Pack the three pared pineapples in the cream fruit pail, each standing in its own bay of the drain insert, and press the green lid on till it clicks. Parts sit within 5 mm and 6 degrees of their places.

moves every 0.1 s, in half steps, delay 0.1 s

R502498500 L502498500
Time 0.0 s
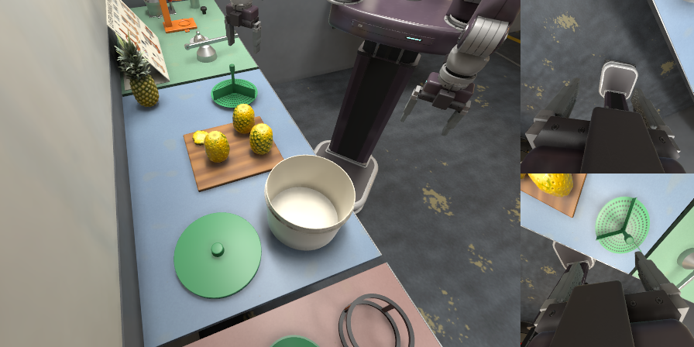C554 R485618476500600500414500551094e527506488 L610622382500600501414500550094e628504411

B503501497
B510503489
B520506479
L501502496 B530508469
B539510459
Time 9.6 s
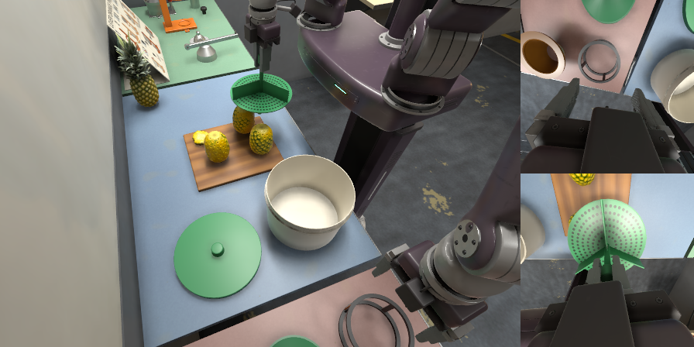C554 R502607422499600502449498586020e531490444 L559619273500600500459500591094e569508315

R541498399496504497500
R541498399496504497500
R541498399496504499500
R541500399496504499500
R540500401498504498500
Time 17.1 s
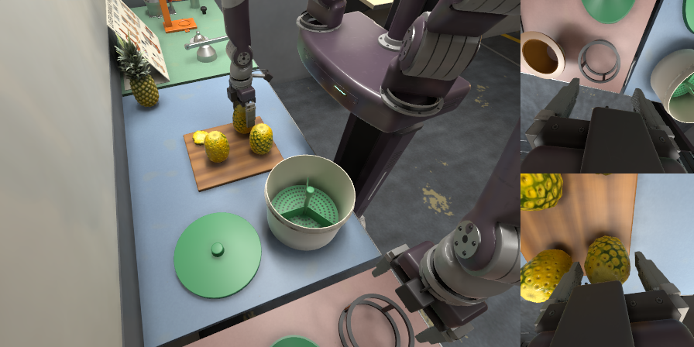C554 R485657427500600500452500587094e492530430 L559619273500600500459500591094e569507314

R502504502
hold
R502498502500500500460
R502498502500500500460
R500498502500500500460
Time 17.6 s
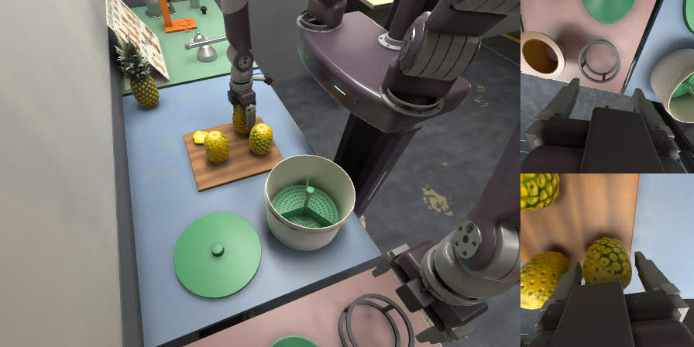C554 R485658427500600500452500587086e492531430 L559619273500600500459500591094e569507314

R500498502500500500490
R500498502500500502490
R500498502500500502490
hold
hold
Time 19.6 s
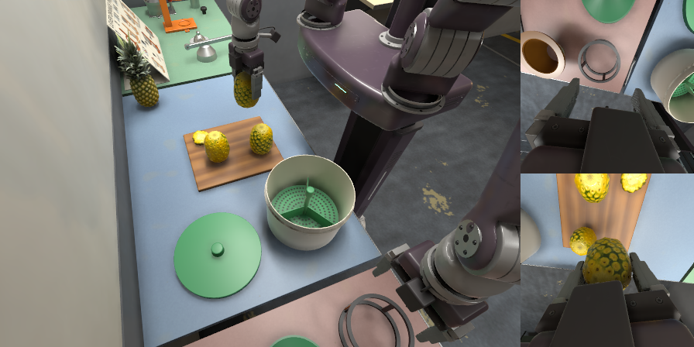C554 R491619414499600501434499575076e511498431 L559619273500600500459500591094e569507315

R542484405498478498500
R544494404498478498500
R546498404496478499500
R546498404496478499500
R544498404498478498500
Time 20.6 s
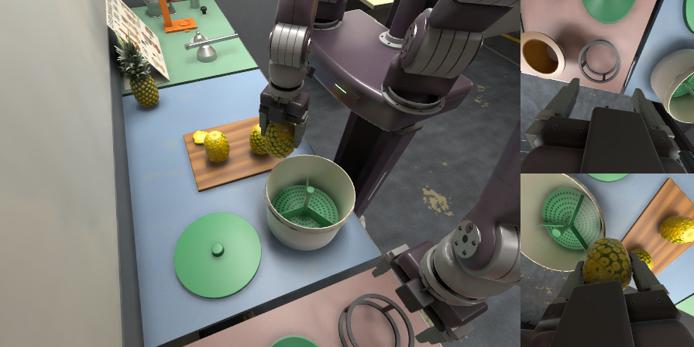C554 R515617358499600501409499541076e528507401 L559619273500600500459500591094e569507315

R544496404498478500500
R546498404498478500500
R544498406496478499500
R540498413496480499500
R533496434498484500500
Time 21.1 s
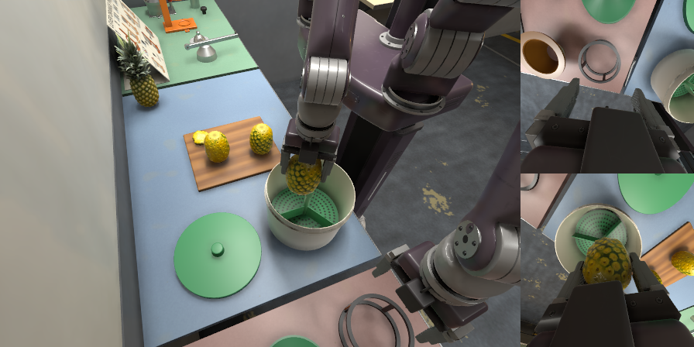C554 R525617334500600501403499524076e533517390 L559619272500600500459500591094e569507315

R523496457498490500500
R511496480
hold
hold
hold
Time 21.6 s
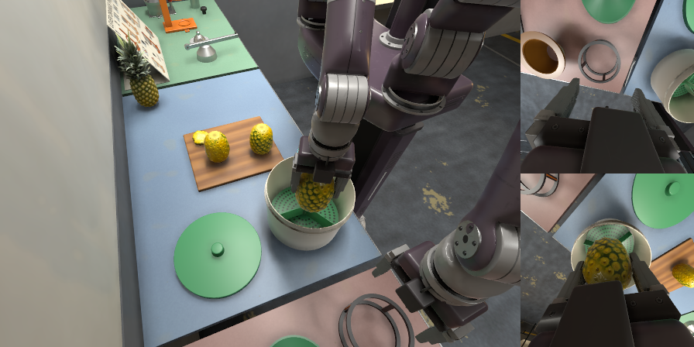C554 R529617326500600500402500518076e536524385 L559619273500600500459500591094e569507315

R500520502
R500548502
R500574502
R500588502
R501596504
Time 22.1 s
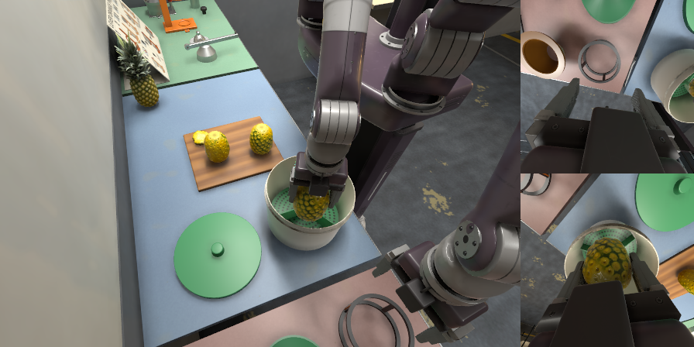C554 R528630325500600501402500517076e535530382 L559619273500600500459500591094e569507315

R502594502
R502578502
R502560502
R501542504
R500532502498498500516
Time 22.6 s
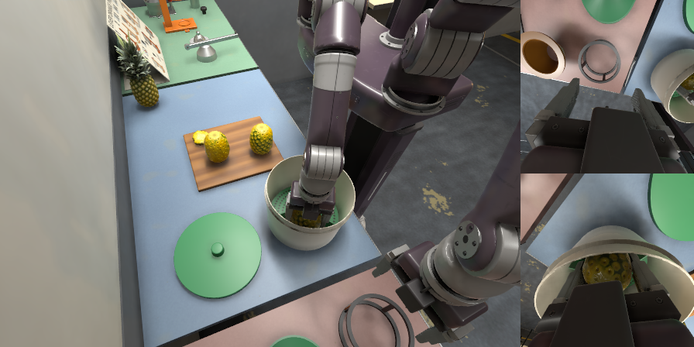C554 R528653325500600501402500517076e535548377 L559619273500600500459500591094e569507315

R500514502
R501502504
hold
hold
hold
R500474502
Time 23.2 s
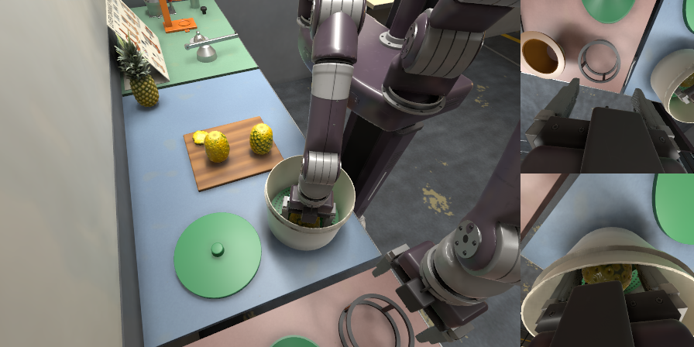C554 R528656325500600500401500517092e535552377 L559619273500600500459500591094e569507315

R500448502
R501426504
R501412506
R490414515
R475426528
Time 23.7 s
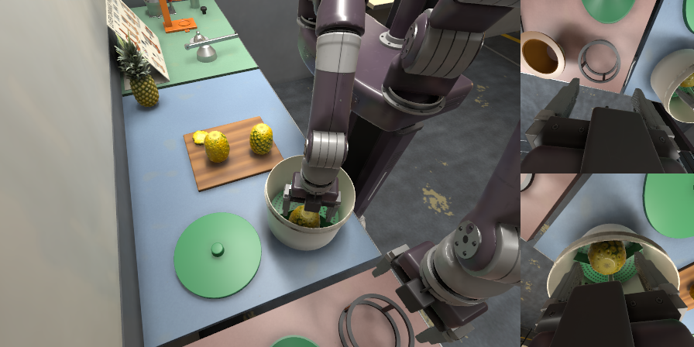C554 R528639326500600499401500517092e534535381 L559619273500600500459500591094e569507315

R458452546502498500500
R443476562502496500500
R436490573502496500500
R431494576502496500500
R431496576502496500500
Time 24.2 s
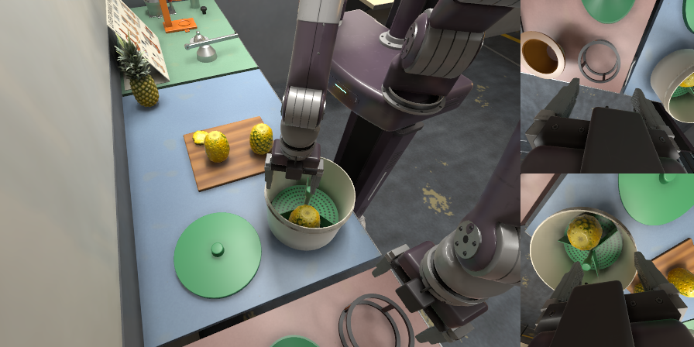C554 R516630339500600499401500514092e528524388 L559619273500600500459500591094e569507315

R431498576502496500500
R431498576502494500500
R431498574500494502500
R431498576500496502500
R431498576502496500500
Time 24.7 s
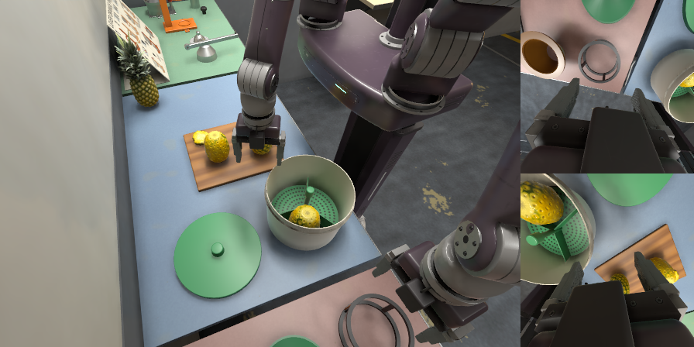C554 R495630361500600499400500509092e514516400 L559619273500600500459500591094e569507315

R431498576502496500500
R431498576502496502500
R431498576502496502500
R431498574502496500500
R434506572502494500500
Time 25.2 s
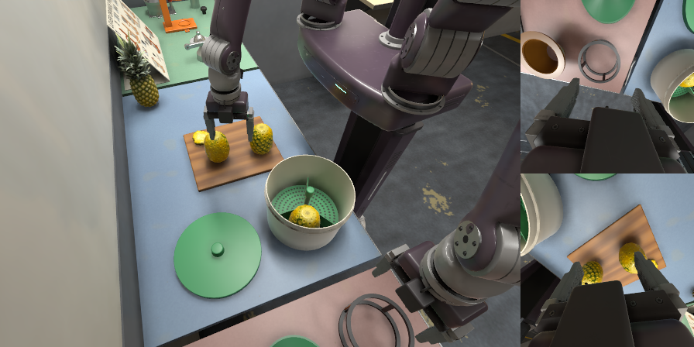C554 R478630379500600499400500506092e504514409 L559619273500600500459500591094e569507315

R438516567
R453526553502496502500
R470530536
R485520518
R497506508
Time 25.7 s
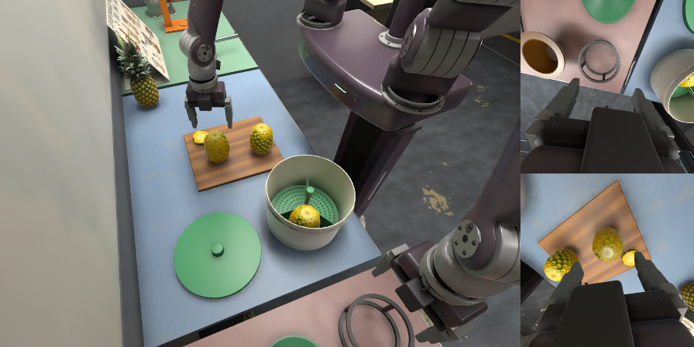C554 R464635394501600500400501502092e494518416 L559619273500600500459500591094e569507315

hold
hold
R504516501
R507538497
R505556497
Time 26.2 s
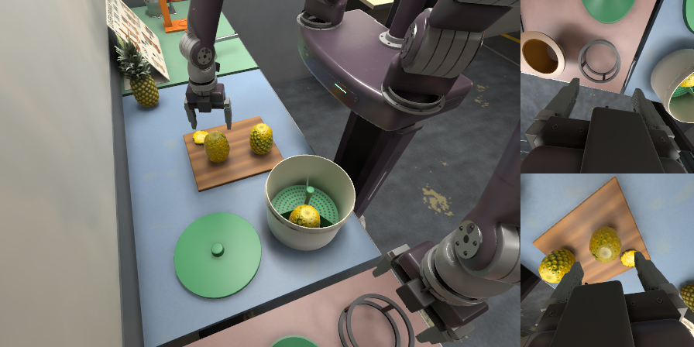C554 R464638394500600500400500502092e492522415 L559619273500600500459500591094e569507315

R502566500
R502562502
R502552502
R502540502
R502528502
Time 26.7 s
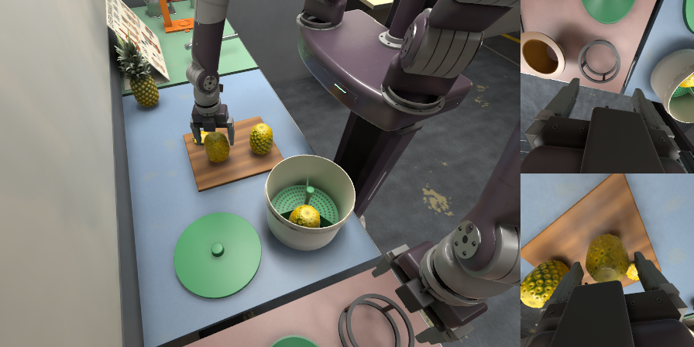C554 R465654394500600501400500502092e489533412 L559619273500600500459500591094e569507315

R502514502
hold
hold
R500498502498500500460
R500498502498500500460
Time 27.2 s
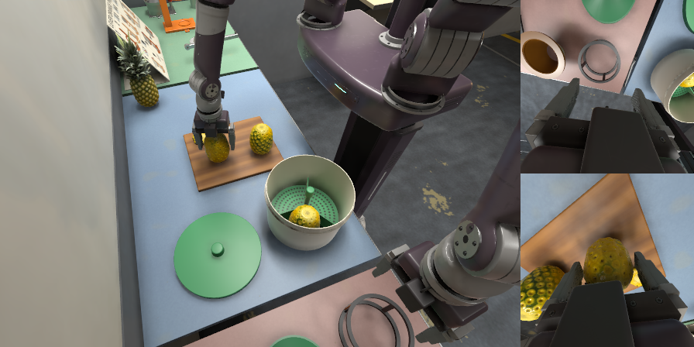C554 R465658394500600500400500502092e488537411 L559619273500600500459500591094e569507315

R499498504500500500460
R499498504500500500490
R502498502500500500490
R502498502500500502490
hold
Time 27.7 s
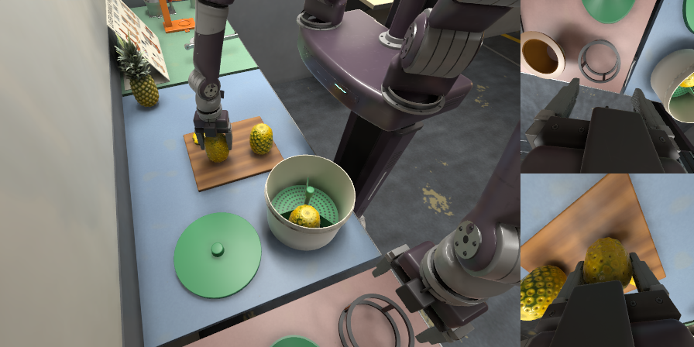C554 R465658394500600500400500502076e487537411 L559619273500600500459500591094e569507315

hold
hold
hold
R500476502500500500500
R500452502
R500442502500498500500
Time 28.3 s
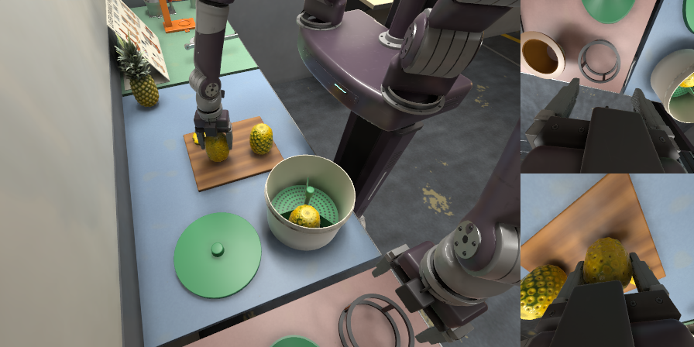C554 R465656394500600500400500502076e488535411 L559619273500600500459500591094e569507315

R504440503500496500500
R504432499500488500500
R507424495500480500500
R516414488500476500500
R528408480500474498500
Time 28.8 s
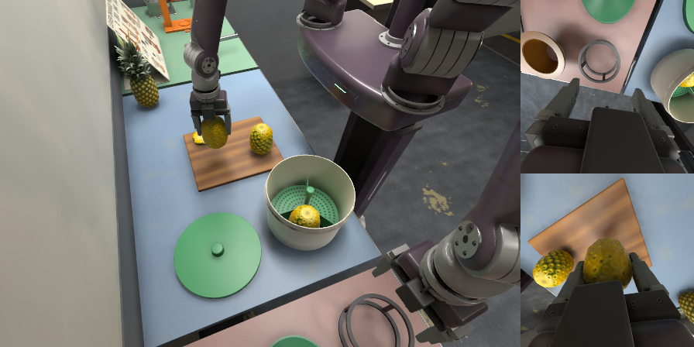C554 R465639393499600500400499493076e493521415 L559619273500600500459500591094e569507315

R544416469500472498500
R557430459500472500500
R567446450498472500500
R574462443498470498500
R578478442500470498500
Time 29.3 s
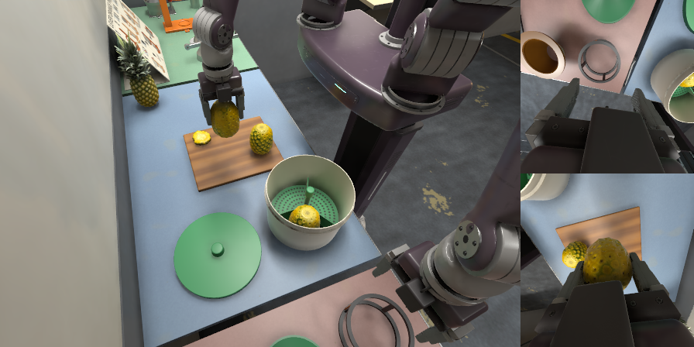C554 R478619383499600500406499467076e508507415 L559619273500600500459500591094e569507315

R579488440500472500500
R581494438498472498500
R581496438498472498500
R581498440498472500500
R581498440498472500500
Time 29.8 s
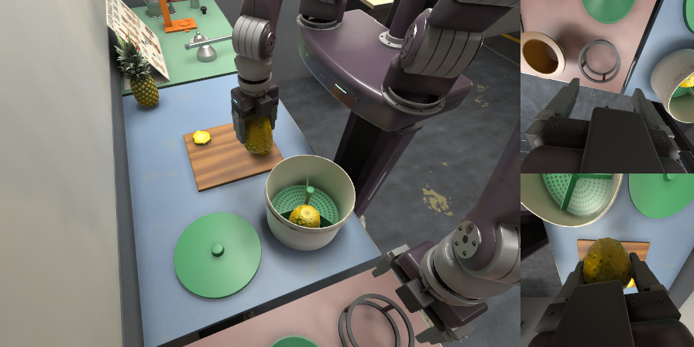C554 R501616364500600500419500441076e522507404 L559619273500600500459500591094e569507315

R578496442498472498500
R571498447498474498500
R555498458498480500500
R539496474498488500500
R520496487498494500500
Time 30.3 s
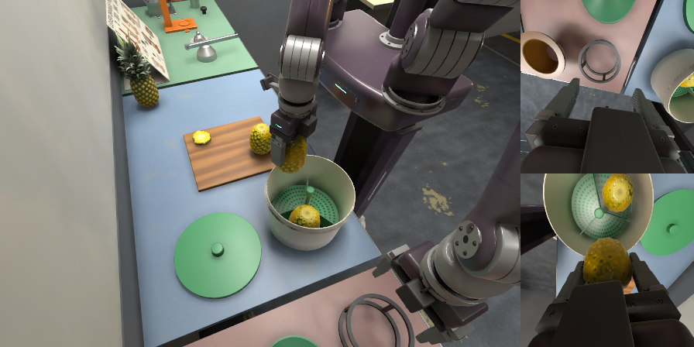C554 R518617350500600500434500425076e530510398 L559619272500600500459500591094e569507315

hold
hold
hold
R502520502
R502548502
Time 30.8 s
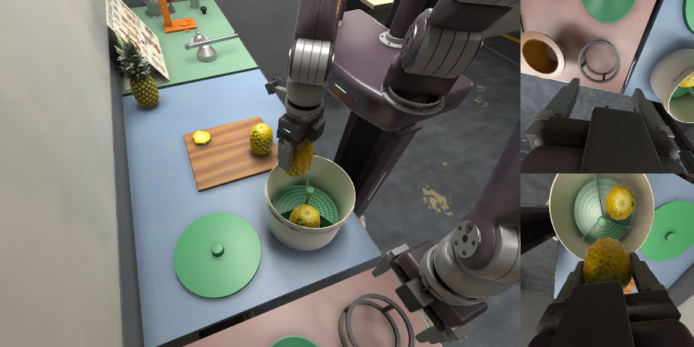C554 R520617348500600499436500423076e531512396 L559619273500600500459500591094e569507315

R502574502
R502590502
R501598504
R501596504
R501580506
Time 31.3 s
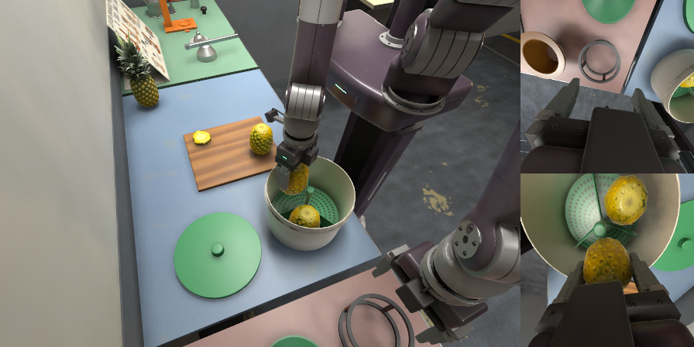C554 R520638348500600500436500423076e529525389 L559619273500600500459500591094e569507315

R501560504
R501544504
R501534504500500500516
R501516504
R501502504
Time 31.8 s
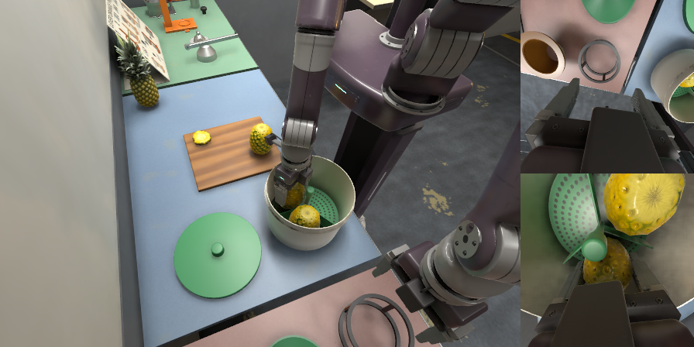C554 R520656348500600500436500423092e528539384 L559619273500600500459500591094e569507315

hold
hold
hold
R502474502
R502444502
R502418502
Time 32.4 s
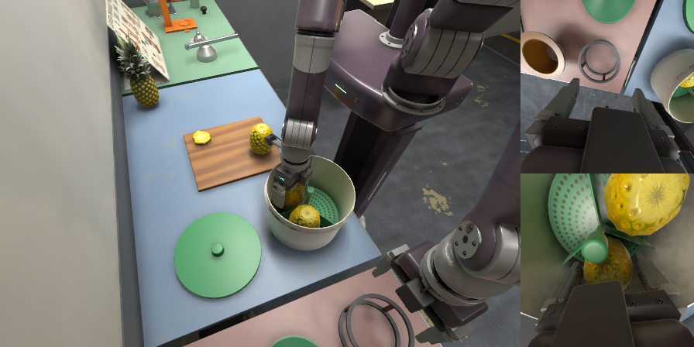C554 R520654348500600500436500423092e528537384 L559619273500600500459500591094e569507315

R499404508
R492412525
R484432548
R472460574
R465482594
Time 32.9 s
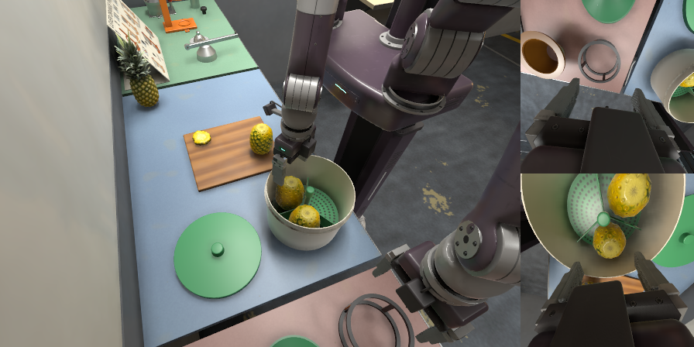C554 R518631355500600499436499423092e527516396 L559619273500600500459500591094e569507315

R463492601
R461496603
R461496605
R463498605
R463504601
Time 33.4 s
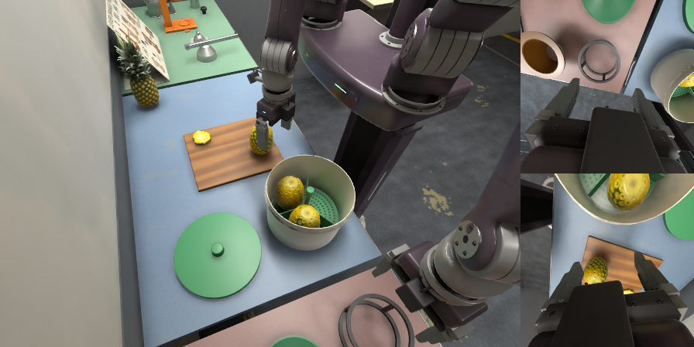C554 R508630383500600499436500423092e519508410 L559619273500600500459500591094e569507315

R464512596
R474524575
R484532550
R492522527
hold
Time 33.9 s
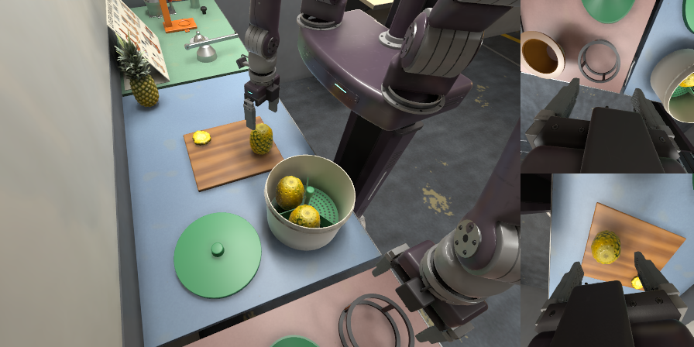C554 R501635402501600500436500423092e511510415 L559619273500600500459500591094e569507314

hold
hold
R501518504
R501540504
R501556504e475548468
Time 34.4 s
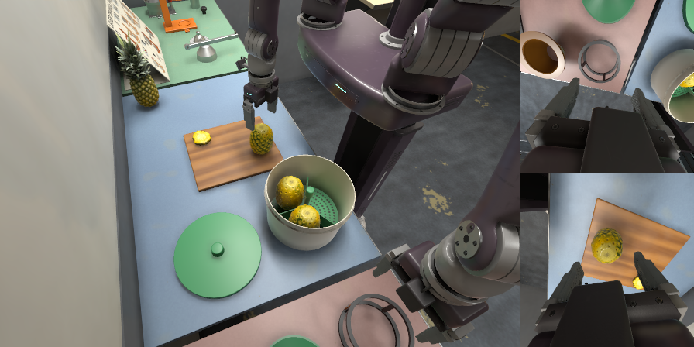C554 R501638402500600500436500423092e509514413 L559619273500600500459500591094e569507315

R502564502e472558463
R502562502e480558472 Le500502498
R502554502e486552484 Le500502498
R502538502e488540486
R501526504
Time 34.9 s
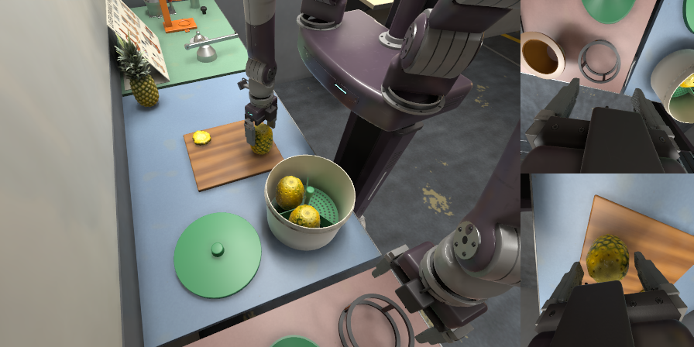C554 R501655402501600500436501423092e504529406 L559619273500600500459500591094e569507314

R500514502
R502504502
hold
R502498502500498500460
R500498502500498500460
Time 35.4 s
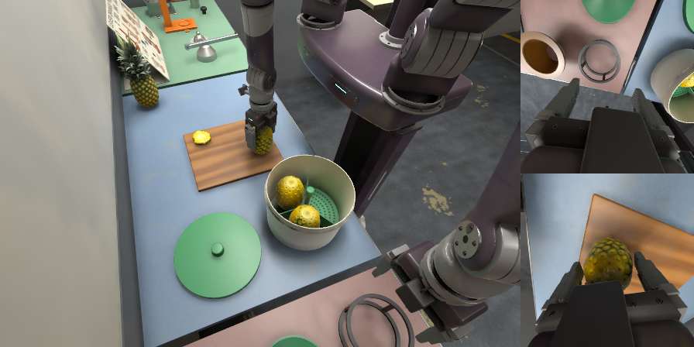C554 R501658402500600500436500423092e503531405 L559619273500600500459500591094e569507314

R500498502500500502460
R501498504500502502490
R502498502500500500490
R502500502500500500490
hold
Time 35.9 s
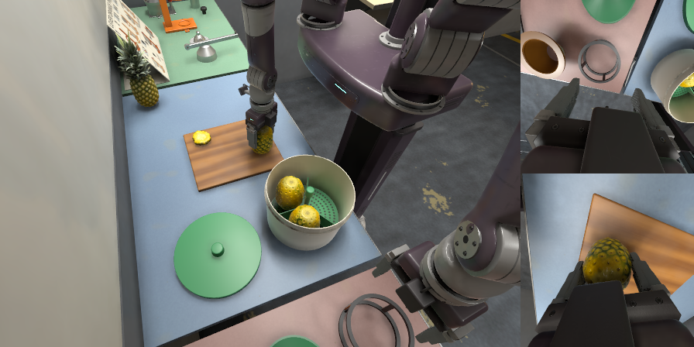C554 R501658402500600500436500423078e503531405 L559619273500600500459500591094e569507314

hold
hold
hold
R500476502
R500452502498498500500e507454509 Le500500502
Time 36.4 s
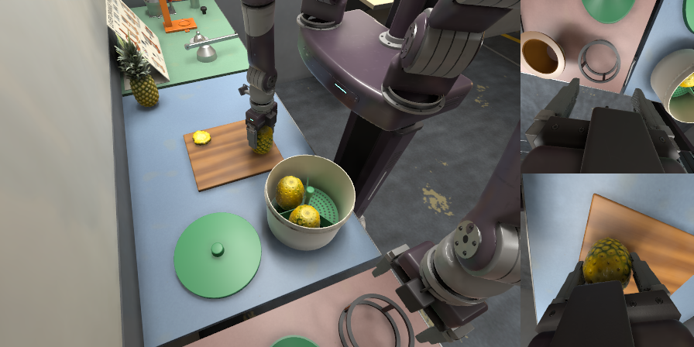C554 R501657403500600501436501423078e504529406 L559619273500600500459500591094e569507314

R502444502e507446509 Le500500502
R502442502500494500500
R502434500500486500500
R505424493500478500500
R515416484500472500500
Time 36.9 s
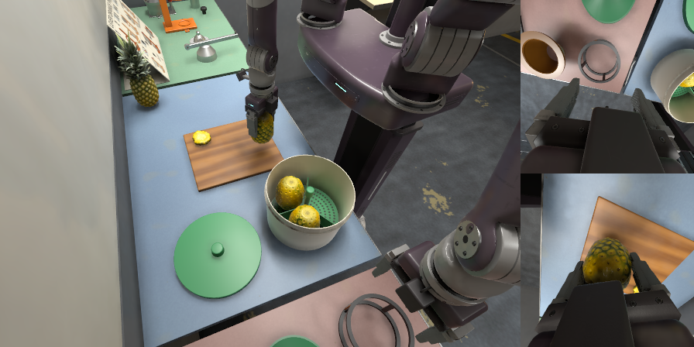C554 R501643402500600500441500420078e507516409 L559619273500600500459500591094e569507314

R523410473500468498500
R533418459500466498500
R543432444500468500500
R553448434498468500500
R559464426498466498500
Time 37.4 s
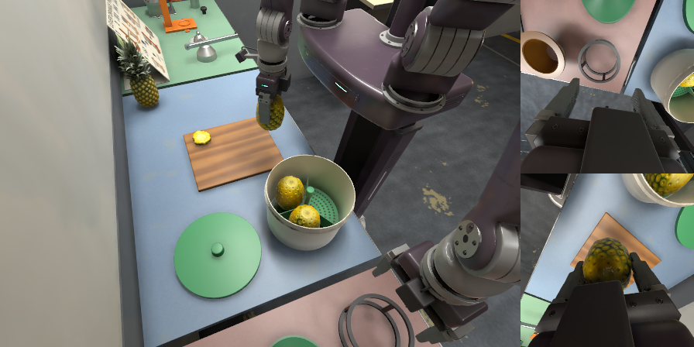C554 R508621393499600501466500406078e521499415 L559619273500600500459500591094e569507314

R559480422498466498500
R561490421498466498500
R564496419498466498500
R564498419498468500500
R563498421498468500500
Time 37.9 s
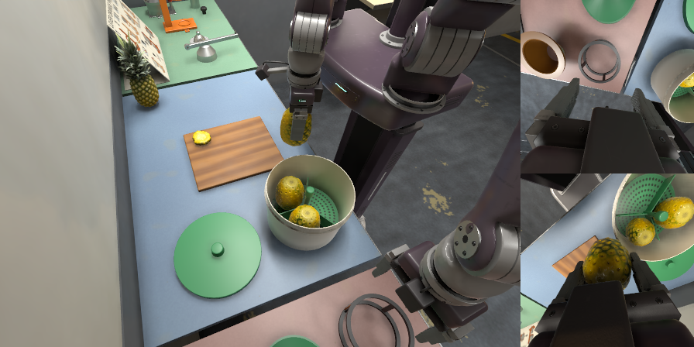C554 R524616371500600501498501400078e533500407 L559619273500600500459500591094e569507315

R563496421496466497500
R561496425496468497500
R556498430498472500500
R545498447498478500500
R530496464498484498500
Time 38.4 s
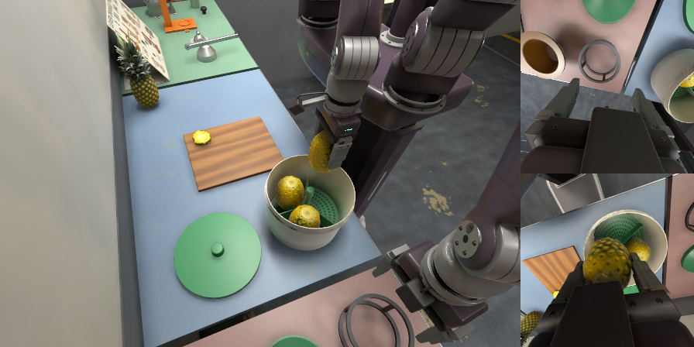C554 R540616350500600501528501404078e542508396 L559619273500600500459500591094e569507315

R515496482
R505498497498498500500
R502496502
hold
R502500502e502512502 Le503508505
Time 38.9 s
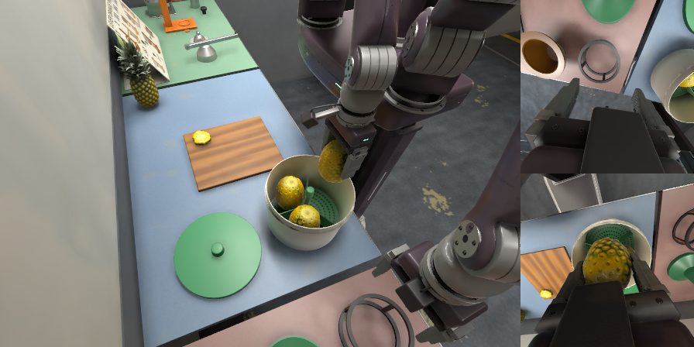C554 R544617344500600500535500406078e544510394 L559619273500600500459500591094e569507315

R502520500
R502544500
R502570502
R499592504
R499600504
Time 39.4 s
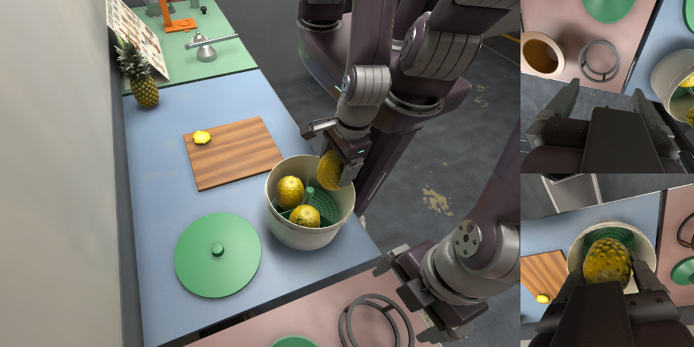C554 R544627344500600500535500406078e544517390 L559619273500600500459500591094e569508316

R500596502
R501578504
R501560504
R501544504
R501532504498500500514
